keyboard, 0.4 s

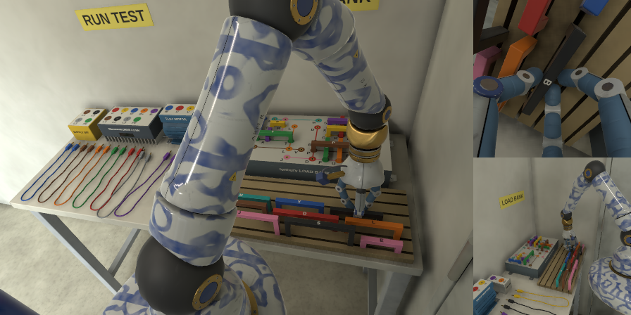R 177 613 448, -4 99 -15, 28 15 95, 14, tips 0 -20 147, 13 8 147, -8 5 148. Base. Camera 645, -12 67 73, 99 17 0

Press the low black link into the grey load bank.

> r8 z33 thumb 0 39 -29 index -42 -25 -47 middle 39 -22 -50
